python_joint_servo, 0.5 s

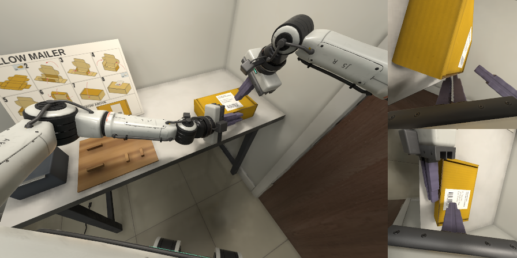R joints 89 27 -82 79 -102 74 -68, 629 -89 870, 36 21 -91, 79 45 42, 0. L joints 71 24 -100 95 -11 -28 21, 587 -100 806, 66 -69 -30, 45 4 89, 6. Torso joints 243. Base. Head 9 49. Camera 147 12 1209, 65 10 -75, 15 -99 0
right.servo_j([1.557, 0.470, -1.429, 1.376, -1.772, 1.300, -1.181])
right.gripper.move(0.000)
left.servo_j([1.248, 0.421, -1.750, 1.659, -0.193, -0.485, 0.369])
left.gripper.move(0.006)
torso.move(0.243)
base.move(0.000, 0.000, 0.000)
head.move(0.149, 0.850)

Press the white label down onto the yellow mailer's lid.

right.servo_j([1.634, 0.499, -1.386, 1.335, -1.701, 1.381, -1.256])
right.gripper.move(0.040)
left.servo_j([1.278, 0.476, -1.786, 1.833, -0.185, -0.603, 0.375])
left.gripper.move(0.046)
torso.move(0.241)
head.move(0.147, 0.849)
